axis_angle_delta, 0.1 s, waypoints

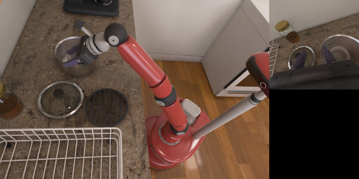R 396 -509 1058, 52 -60 -62, -76 -65 -1, 56. Camera 606 -81 1556, -49 -26 -83, -65 75 15

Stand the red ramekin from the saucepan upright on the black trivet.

position: -4.2 -2.2 -1.6; rotation: 0.55 0.49 -0.68 1.0
